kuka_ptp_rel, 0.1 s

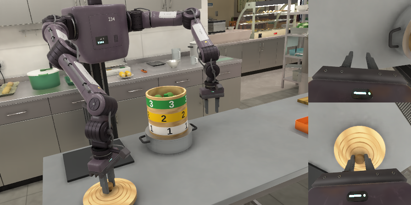R joints 75 18 -129 28 -53 28 -94, 618 -327 56, 0 0 -100, 49 -87 0, 28. L joints 90 45 -125 79 -55 6 -86, 517 323 104, 0 0 -100, -53 -85 0, 40. Torso joints 881. Base. Camera 1291 -611 584, -76 57 -33, 62 78 -8

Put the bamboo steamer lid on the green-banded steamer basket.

R: PTP_REL {A1 1.74, A2 1.79, A3 1.24, A4 3.39, A5 -1.11, A6 -1.76, A7 -0.06}
R: GRIP(0.0)
L: PTP_REL {A1 0.04, A2 0.06, A3 0.00, A4 0.11, A5 -0.01, A6 -0.06, A7 0.03}
